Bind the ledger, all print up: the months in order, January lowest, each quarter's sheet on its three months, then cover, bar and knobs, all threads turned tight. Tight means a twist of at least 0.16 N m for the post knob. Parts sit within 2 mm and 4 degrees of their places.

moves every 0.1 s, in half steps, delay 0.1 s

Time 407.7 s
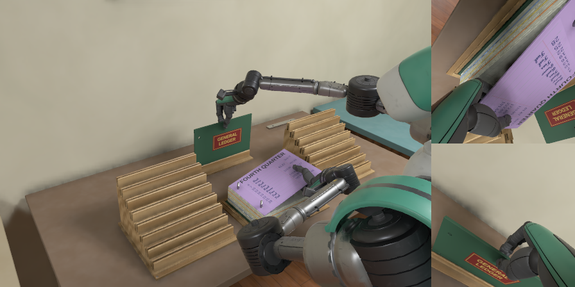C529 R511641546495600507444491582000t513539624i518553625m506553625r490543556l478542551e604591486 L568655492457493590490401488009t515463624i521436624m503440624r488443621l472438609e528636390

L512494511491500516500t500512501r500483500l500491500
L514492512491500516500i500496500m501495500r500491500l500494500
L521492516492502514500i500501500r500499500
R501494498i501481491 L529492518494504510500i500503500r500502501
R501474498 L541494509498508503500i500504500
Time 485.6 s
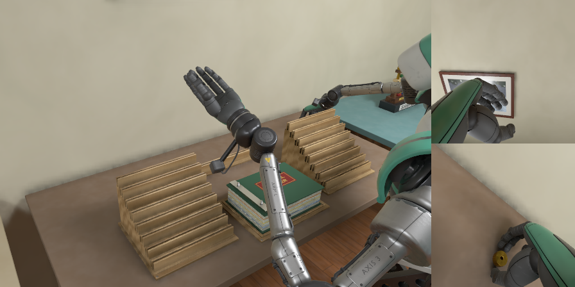C529 R610682625500600500443500582038t515520624i524573625m506573625r490540566l479539560e672604543 L488568448433428516512468406034t515478625i521429625m504428626r487428621l472426610e543629344

R500498500t500503500i500494500m500495500
Rt500504500i500494500m500495500
Ri500494500m500495500
Rt500504500i500494500m500495500
R500500500t500504500i500494500m500495500
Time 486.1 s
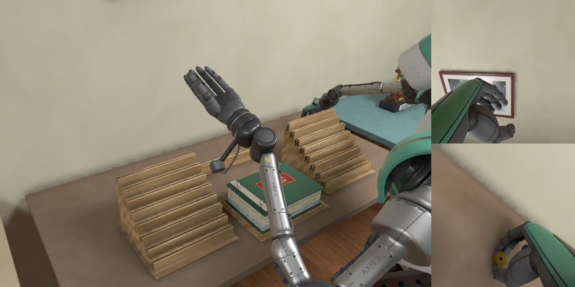C529 R610682625500600500443500582024t515526624i524564626m506565625r490540566l479539560e671605543 L488568448433428516512468406034t515478625i521429625m504428626r487428621l472426610e543629344

Rt500501500i500498500m500499500
Rt500505499i499497499m500498499r500500499l500500499
Rt500510498i499496498m500496498r500500497l501500497
Rt501512497i499495498m500495498
Ri499495498r500500497l501501497
Rt501513497i499493498m500494498r500500497l501501497
